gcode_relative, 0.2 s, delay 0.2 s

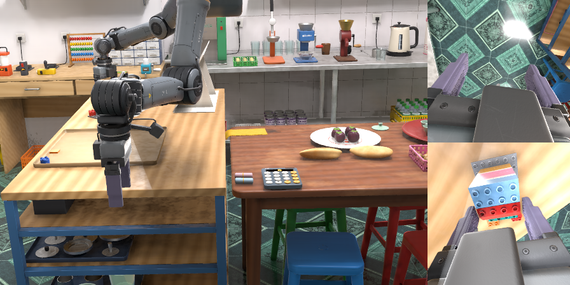R 490 -576 964, -1 0 -100, 65 76 0, 73. L 203 737 1051, 0 0 -100, 0 -100 0, 94. Base. Camera -27 1858 1527, 2 -95 -31, -100 -1 -3

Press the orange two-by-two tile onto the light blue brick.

T1 G91 G1 X0.1 Y0.1 Z2.3 A0.0 B0.0 C0.0 S77.5
